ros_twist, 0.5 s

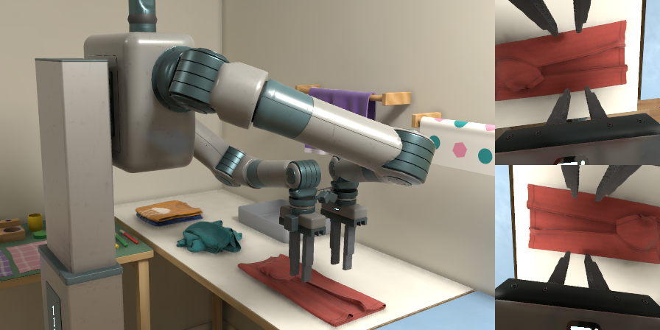R 531 -173 78, -1 0 -100, 0 100 0, 36. L 389 -174 78, 0 0 -100, 0 -100 0, 36. Base. Camera -458 -1203 631, 54 82 -20, 83 -55 1

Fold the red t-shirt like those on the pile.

right_twist: {linear: {x: -0.001, y: -0.005, z: -0.001}, angular: {x: 0.01, y: -0.01, z: 0.00}}
right_gripper: {position: 0.036}
left_twist: {linear: {x: 0.000, y: -0.006, z: -0.001}, angular: {x: 0.01, y: 0.00, z: 0.00}}
left_gripper: {position: 0.036}
cmd_vel: {linear: {x: 0.000, y: -0.188}, angular: {z: 0.001}}
